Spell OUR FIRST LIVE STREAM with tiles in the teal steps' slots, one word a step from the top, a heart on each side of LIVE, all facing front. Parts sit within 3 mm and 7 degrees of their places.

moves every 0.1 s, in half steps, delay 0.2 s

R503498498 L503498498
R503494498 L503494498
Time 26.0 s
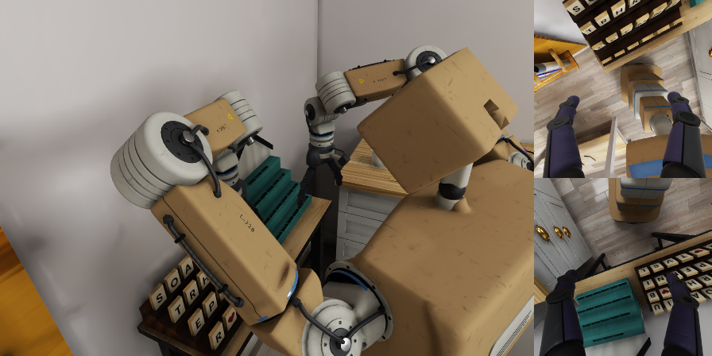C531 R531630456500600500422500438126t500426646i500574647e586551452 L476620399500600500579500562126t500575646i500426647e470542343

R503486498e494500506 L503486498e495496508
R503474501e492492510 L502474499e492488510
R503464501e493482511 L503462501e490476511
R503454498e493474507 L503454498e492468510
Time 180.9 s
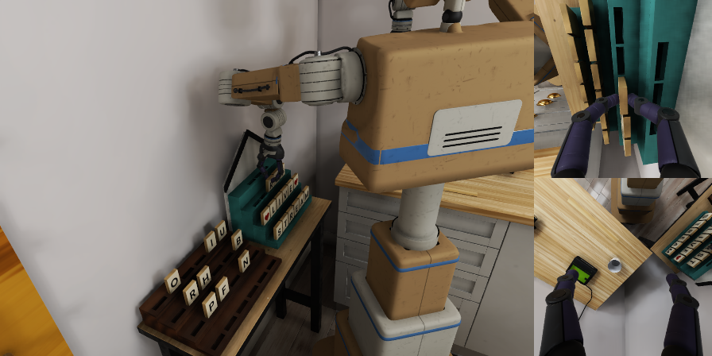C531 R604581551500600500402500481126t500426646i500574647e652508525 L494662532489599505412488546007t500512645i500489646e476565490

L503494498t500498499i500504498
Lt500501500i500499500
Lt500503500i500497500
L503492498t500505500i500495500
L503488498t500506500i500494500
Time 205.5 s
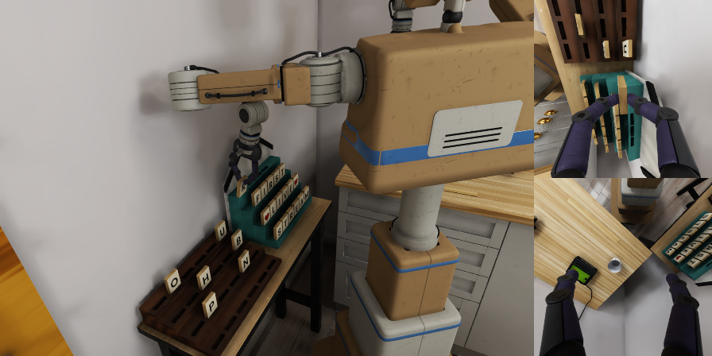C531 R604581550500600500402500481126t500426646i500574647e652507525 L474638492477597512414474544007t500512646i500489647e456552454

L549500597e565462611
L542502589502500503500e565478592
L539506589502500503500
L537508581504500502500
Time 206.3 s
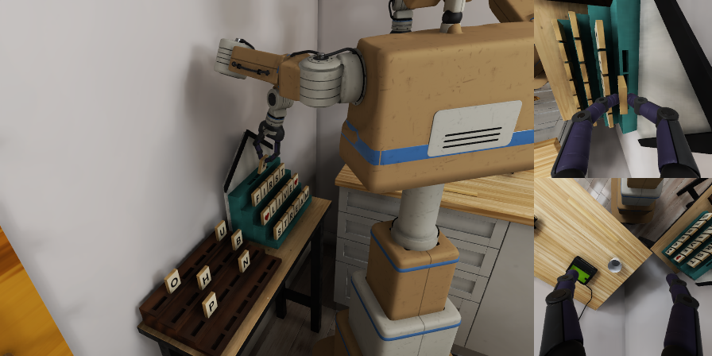C531 R604581551500600500402500481126t500426646i500574647e652508525 L491641534472595514415469543007t500512646i500489647e478547494

L505512535501500502500
L503506519
L503502505
hold
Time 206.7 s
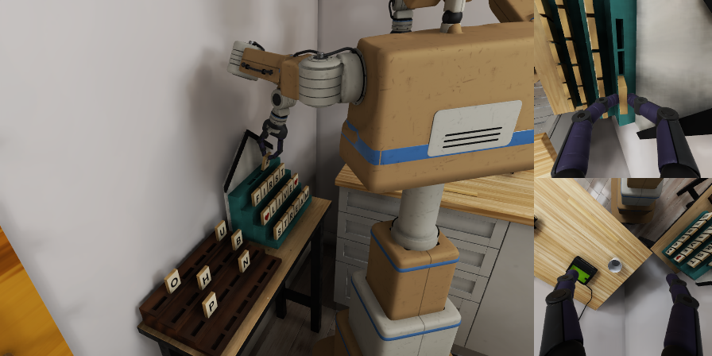C531 R604581551500600500402500481126t500426646i500574647e652508525 L493645545471595514416468544007t500512646i500489647e485550500

hold
hold
L502498499
L500500500
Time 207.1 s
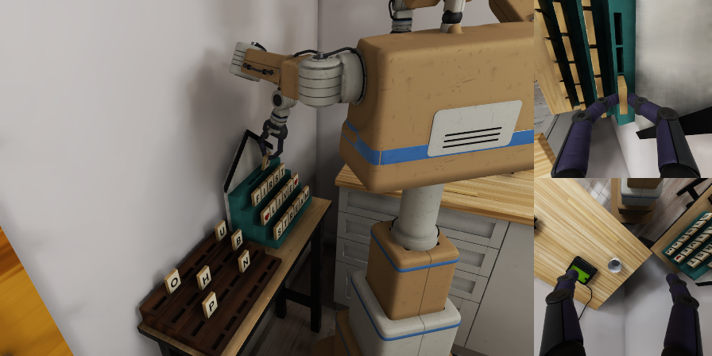C531 R604581551500600500402500481126t500426646i500574647e652508525 L493646546471594515416467544007t500512646i500489647e486550501

L500504500
L501506497
L502506496
L505504497
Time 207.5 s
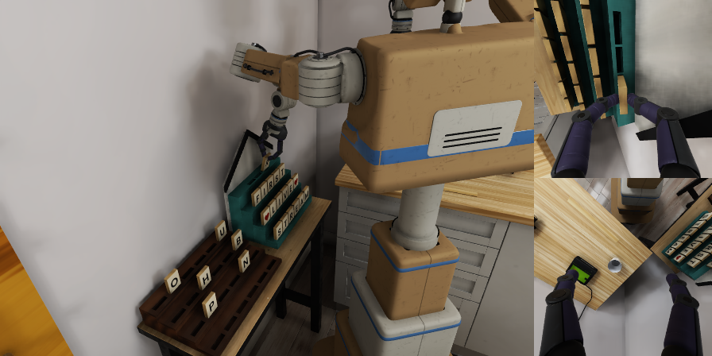C531 R604581551500600500402500481126t500426646i500574647e652508525 L493647547471594515416467544007t500512646i500489647e486551501

L503502498502500503500
L500500500503500508500
L496502500505500511500
L494502501506500513500
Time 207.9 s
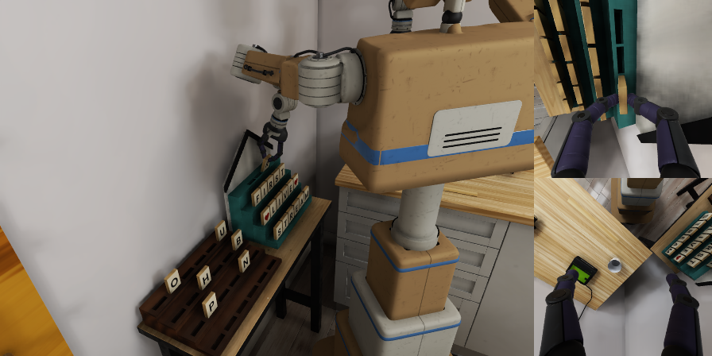C531 R604581551500600500402500481126t500426646i500574647e652508525 L493648547469594515417466543007t500512646i500489647e487552501

L494504501507500512500
L492506503507500512500
L492506503506500510500
L494504501504500507500
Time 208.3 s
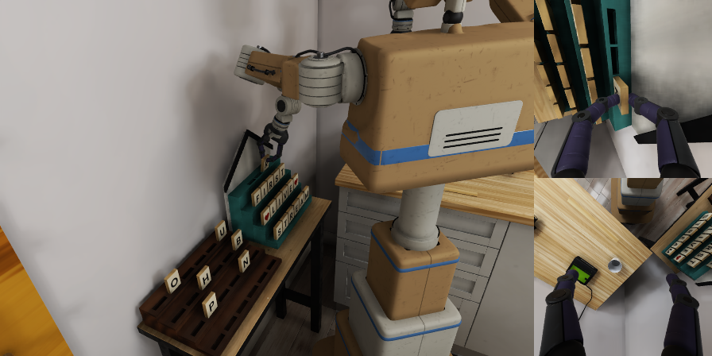C531 R604581551500600500402500481126t500426646i500574647e652508525 L491649547462591519420458542007t500513646i500489646e489553502

Lt500488494i500514494
L499498498
hold
L501496497500500500500
